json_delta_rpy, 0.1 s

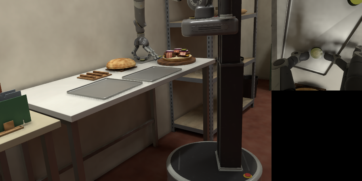R 485 -467 864, 1 0 -100, -96 29 -1, 42, tips 0 -34 158, 30 122 159, 0 32 160, -30 125 157. Base. Camera 135 1706 1252, 18 -94 -28, -98 -17 -8

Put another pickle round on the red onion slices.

{"arm": {"position": {"x": -0.4, "y": -0.5, "z": 3.9}, "rotation": {"roll": 0.0, "pitch": 0.0, "yaw": -4.6}}}
